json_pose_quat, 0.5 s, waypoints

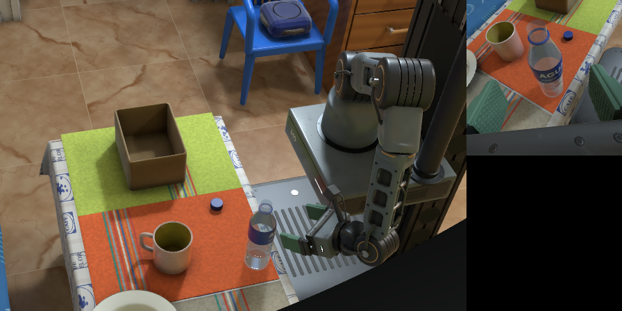R 268 228 634, 54 -73 -42, -80 -60 0, 94. Camera 807 1125 1897, -26 -64 -72, -95 29 8
{"arm": {"position": [0.268, 0.228, 0.634], "rotation": [0.242, 0.755, -0.377, 0.479], "gripper": 0.094}}

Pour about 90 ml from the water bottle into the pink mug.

{"arm": {"position": [0.307, 0.177, 0.568], "rotation": [0.225, 0.776, -0.388, 0.444], "gripper": 0.080}}
